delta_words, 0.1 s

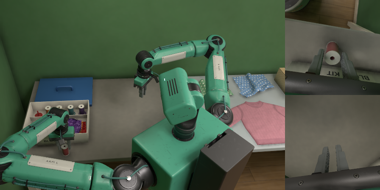R 46 933 1084, 0 100 0, -51 0 -86, 15. L -323 1084 847, 0 100 0, -99 0 -10, 36. Base. Camera 1136, 3 66 75, 100 -5 0

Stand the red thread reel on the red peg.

R right 0 L close 4 B500500500
